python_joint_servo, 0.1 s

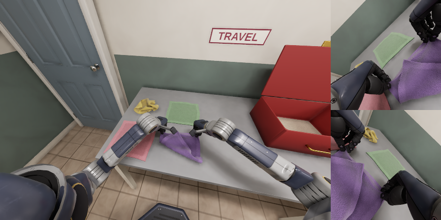R joints 42 62 -87 102 39 -66 39, 517 -84 870, 4 2 -100, 93 37 5, 0, tips 16 38 125, 22 53 126, 2 49 125, -12 47 122, -28 49 110. L joints 38 36 -66 109 16 -85 30, 500 110 868, 4 0 -100, -99 15 -4, 0, tips 15 -39 125, 22 -53 126, 4 -54 126, -13 -47 122, -28 -49 109. Torso joints 540. Base. Head 12 43. Camera 115 16 1407, 72 15 -68, 20 -98 0
right.servo_j([0.735, 1.086, -1.518, 1.788, 0.685, -1.156, 0.680])
right.gripper.move(0.000)
right.move_thumb(0.016, 0.038, 0.125)
right.move_index(0.022, 0.053, 0.126)
right.move_middle(0.002, 0.049, 0.125)
right.move_ring(-0.012, 0.047, 0.122)
right.move_little(-0.028, 0.049, 0.110)
left.servo_j([0.659, 0.623, -1.147, 1.894, 0.276, -1.487, 0.526])
left.gripper.move(0.000)
left.move_thumb(0.015, -0.039, 0.125)
left.move_index(0.022, -0.053, 0.126)
left.move_middle(0.004, -0.054, 0.126)
left.move_ring(-0.013, -0.047, 0.122)
left.move_little(-0.028, -0.049, 0.109)
torso.move(0.540)
base.move(0.000, 0.000, 0.000)
head.move(0.202, 0.744)

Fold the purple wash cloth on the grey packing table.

right.servo_j([0.735, 1.128, -1.467, 1.825, 0.716, -1.197, 0.691])
right.move_thumb(0.020, 0.077, 0.105)
right.move_index(0.019, 0.029, 0.115)
right.move_middle(0.005, 0.040, 0.120)
right.move_ring(-0.012, 0.048, 0.121)
left.servo_j([0.613, 0.693, -1.091, 1.914, 0.322, -1.538, 0.539])
left.move_thumb(0.020, -0.078, 0.105)
left.move_index(0.019, -0.030, 0.115)
left.move_middle(0.005, -0.041, 0.120)
left.move_ring(-0.013, -0.048, 0.122)
torso.move(0.539)
